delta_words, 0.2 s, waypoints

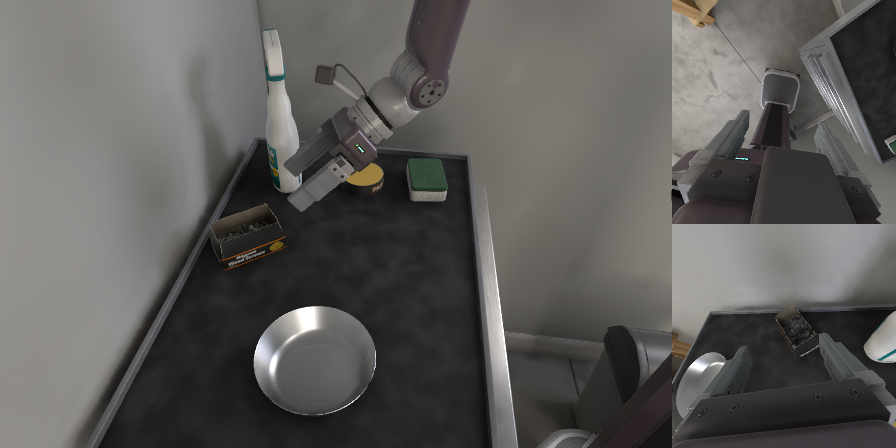R -62 405 534, -77 61 -21, -15 15 98, 94. L 346 241 124, 0 100 0, -58 0 81, 94. Camera 536, -1 68 74, 100 1 0

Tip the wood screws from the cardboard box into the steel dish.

R left 13 down 15 away 12 tipaway 1 ccw 5 tipleft 4 L right 0
